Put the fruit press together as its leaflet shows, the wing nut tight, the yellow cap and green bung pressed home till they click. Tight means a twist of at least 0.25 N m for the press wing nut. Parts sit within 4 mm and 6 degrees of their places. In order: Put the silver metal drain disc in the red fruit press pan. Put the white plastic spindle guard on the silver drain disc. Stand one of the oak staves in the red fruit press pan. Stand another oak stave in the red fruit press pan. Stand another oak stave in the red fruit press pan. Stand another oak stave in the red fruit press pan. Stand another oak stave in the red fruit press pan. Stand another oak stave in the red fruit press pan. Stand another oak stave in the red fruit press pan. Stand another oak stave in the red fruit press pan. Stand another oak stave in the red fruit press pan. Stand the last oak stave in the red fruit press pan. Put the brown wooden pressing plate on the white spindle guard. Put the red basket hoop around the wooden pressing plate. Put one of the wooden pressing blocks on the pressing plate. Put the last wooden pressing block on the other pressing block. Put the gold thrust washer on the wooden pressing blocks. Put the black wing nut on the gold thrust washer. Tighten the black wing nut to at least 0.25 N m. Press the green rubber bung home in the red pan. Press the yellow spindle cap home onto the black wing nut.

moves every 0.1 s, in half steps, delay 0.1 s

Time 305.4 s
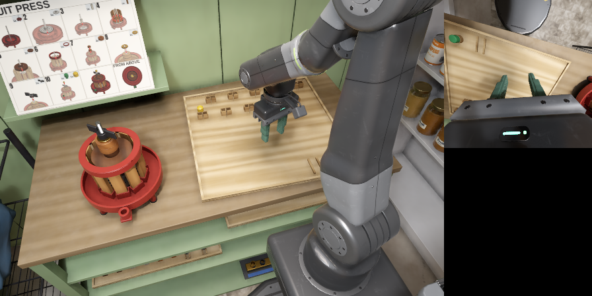C549 R533664404499600499416499446044e547536344

R620540522501504498500
R620542522502504497500
R620544522
R617546522499504497500
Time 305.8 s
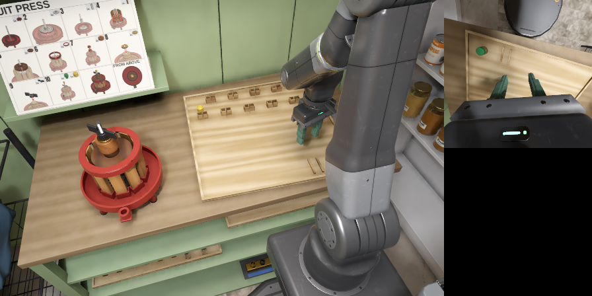C549 R559673408499600500414499449044e552538354

R612550522
R603558519
R588562517
R556554512
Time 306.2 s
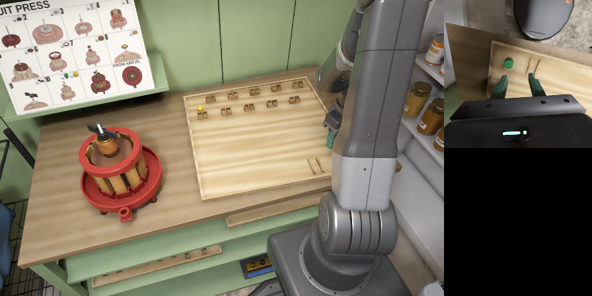C549 R583685412499600499413499450044e561545370

R524542507
R506524501
hold
hold
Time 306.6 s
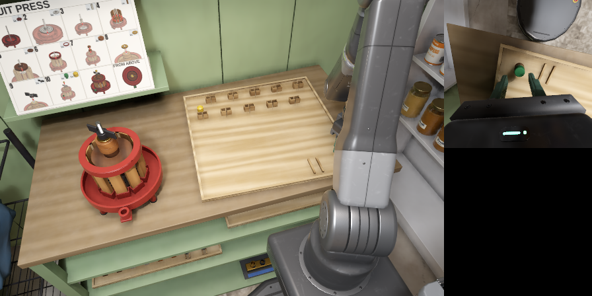C549 R588693413500600499413500450044e567550381

hold
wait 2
R496500500
hold
hold
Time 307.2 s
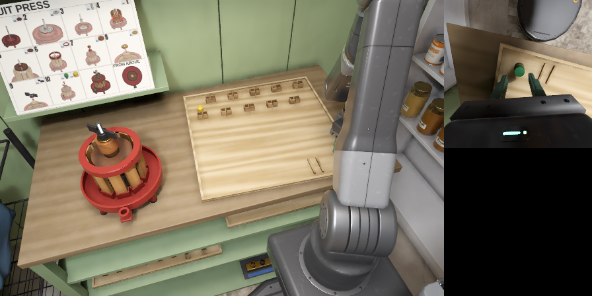C549 R588693413500600500413500450044e566551381

hold
R500512493500502500500
R498526487
R499532490
R500530496
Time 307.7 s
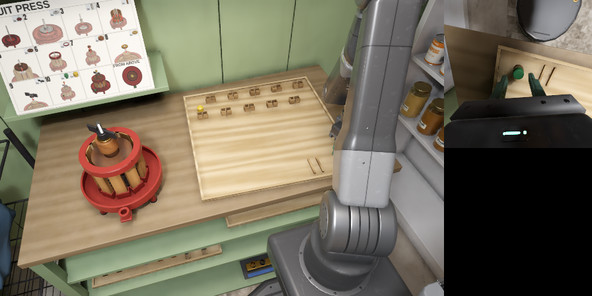C549 R587696412500600499413500451044e567552383

R499518497
hold
hold
hold
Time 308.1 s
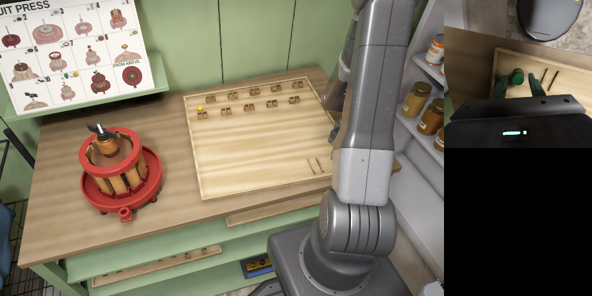C549 R587701412500600499413500451044e567555387

hold
R500498500502502501460
R500498500502502501460
R499498497500500500460
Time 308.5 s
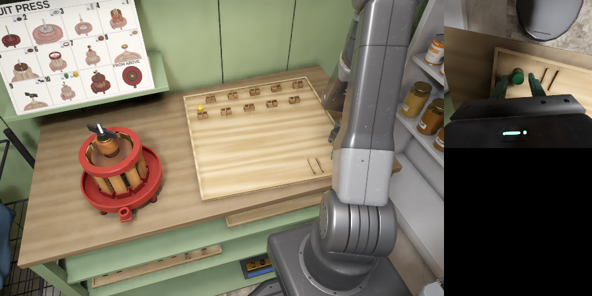C549 R587700412500600500412500452044e567555387

hold
R499500497500500500475
hold
R498496499
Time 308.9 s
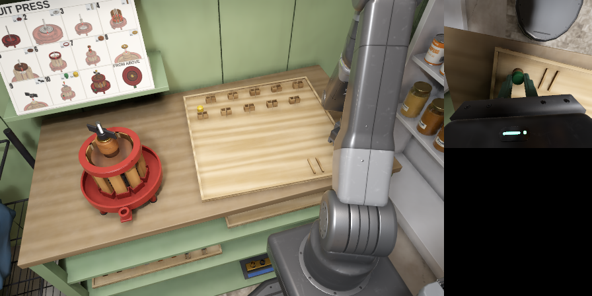C549 R587700412499600500412499452024e567555387

R498478499
R497460498
R482452492
R460450486
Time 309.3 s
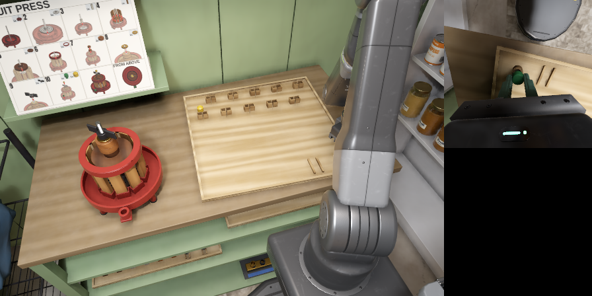C549 R587695412500600500412500452024e567552383

R428454476500502500500
R403460468500504500500
R390468466500504500500
R386474465500506500500
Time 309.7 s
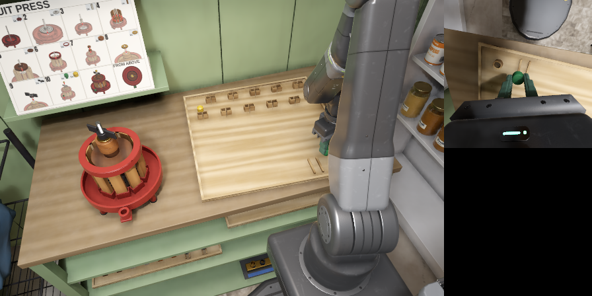C549 R570685407501600500412501453024e557544370

R384478464499506502500
R382480463499506502500
R382482463501506503500
R384484464501506503500
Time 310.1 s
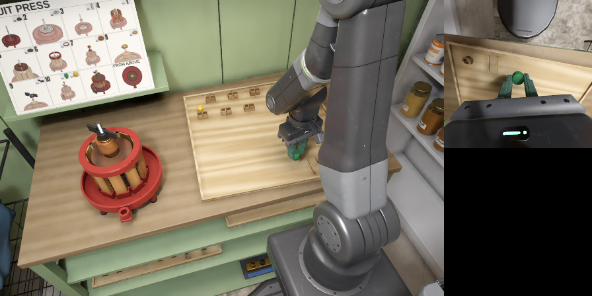C549 R544680399501600500410501457024e545540358

R384484464498506503500
R382486463498506503500
R382488463499508502500
R383488466499508502500
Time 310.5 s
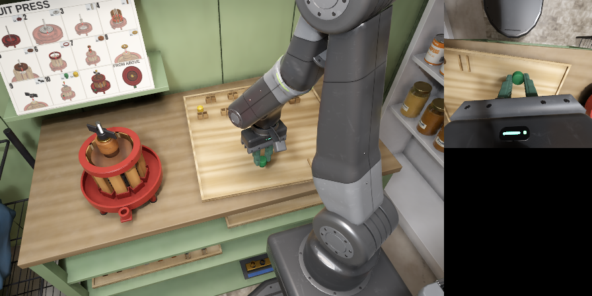C549 R519677392501600501408501462024e537539349

R383490466499506502500
R382490463499506502500
R382490463499508502500
R383492466499508502500
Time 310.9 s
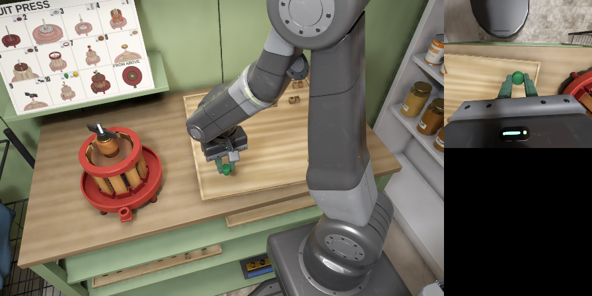C549 R493675384501600501406501467024e528540344

R383492466499506502500
R381494465499506502500
R381494465499506502500
R383496466499506502500
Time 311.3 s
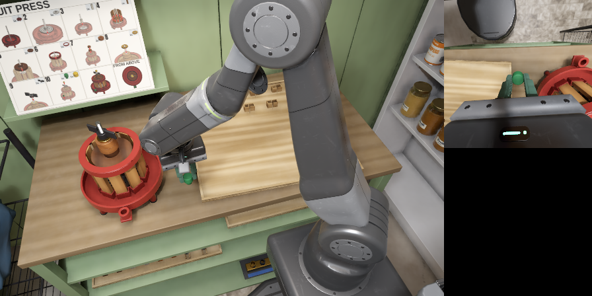C549 R467673376501600501404501472024e517543341

R383500466
R384502464499504502500
R386508465499504502500
R393514469501504503500
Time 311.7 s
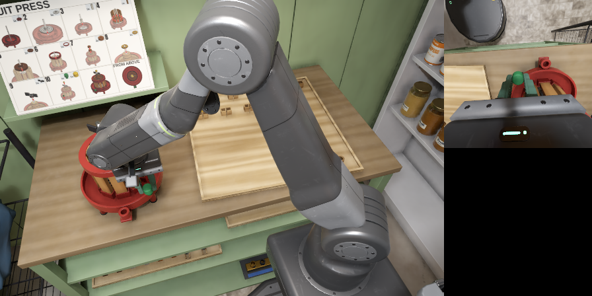C549 R441673369501600500403501475024e503550338

R415526475
R441534482
R471536490499500502500
R494532499
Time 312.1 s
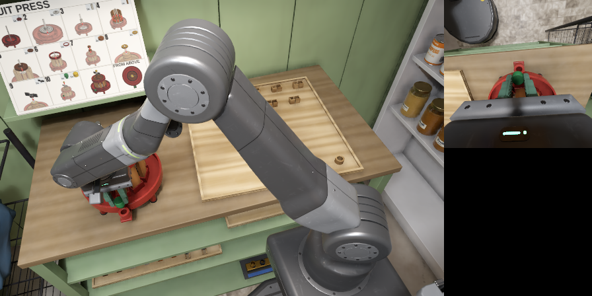C549 R424680364500600501403501476024e489559336

R502518501
hold
R503498499
hold
hold
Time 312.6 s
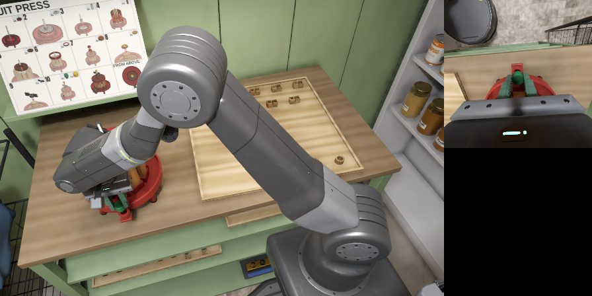C549 R424683364500600500403500476024e487562336

hold
R504498500
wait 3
R502500501
R502502504
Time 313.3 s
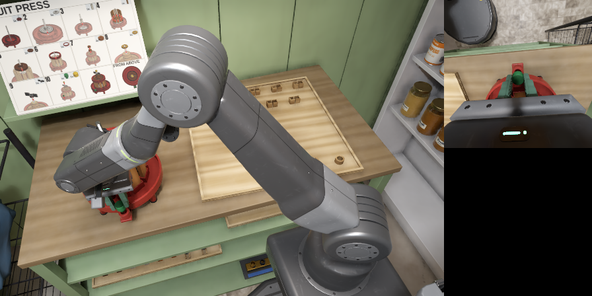C549 R424683364500600500403500476024e487562336

R502506504
R502508501
R503510499
R503510499
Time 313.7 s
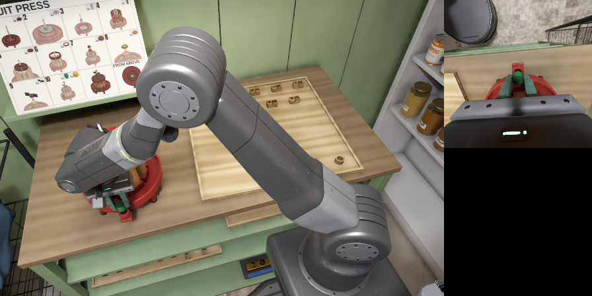C549 R424684364500600500403500476024e486562337

R503510499
R503510499
R503512499
R502512501
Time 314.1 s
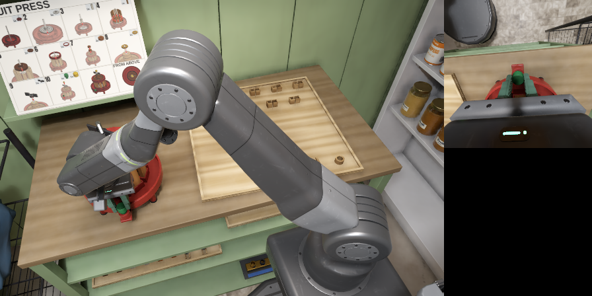C549 R424687364500600500403500476024e485563337

R502512501
R502514501
R502518501
hold
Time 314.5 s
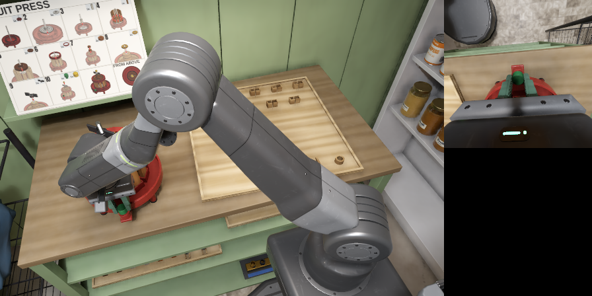C549 R424688364500600500403500476024e484564337

R502500501
hold
hold
hold
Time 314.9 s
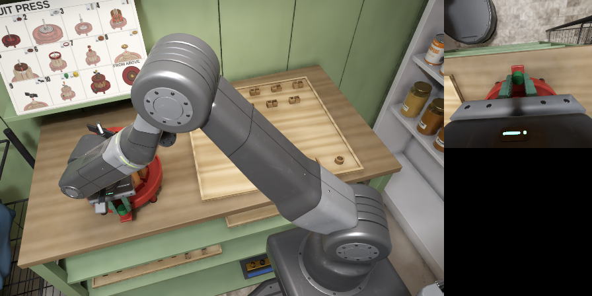C549 R424689364500600500403500476024e484564337

hold
hold
R502498501
R502496501
hold
hold
R502496501500500500514
R502496501500500500513
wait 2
R503498499
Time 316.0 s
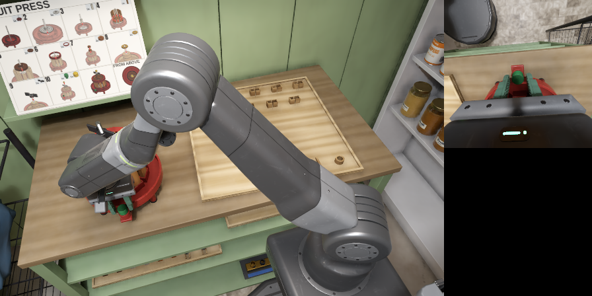C549 R424688364500600500403500476038e484564337

hold
R503486499
R503466499
R515452506
R537452520
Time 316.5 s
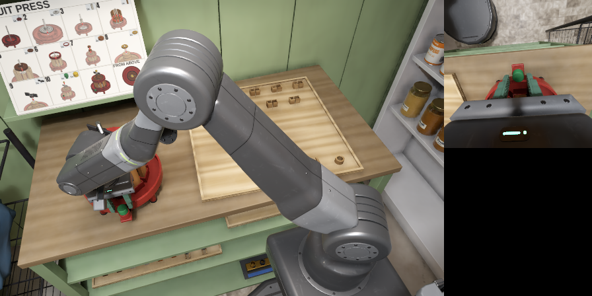C549 R424685364500600500403500476037e486562337

R564460538
R585472552
R593482571
R584484589
